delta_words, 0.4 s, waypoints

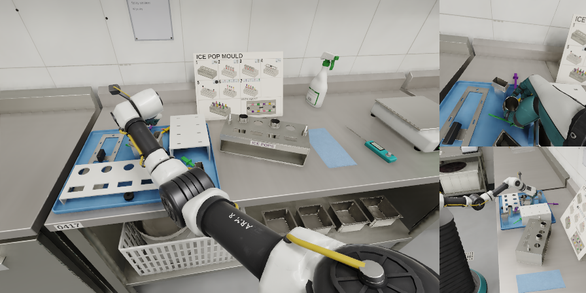R -294 465 654, -50 87 6, 13 1 99, 17, tips 15 24 124, 15 68 126, 7 44 65, -10 40 58, -21 41 53. Base. Head -38 39. Camera 1468, 1 65 76, 100 -2 0

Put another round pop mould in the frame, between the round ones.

R right 27 up 73 away 3 cw 4 close 15t501511497i502489497m500501497r499502498l500501499 B500500500
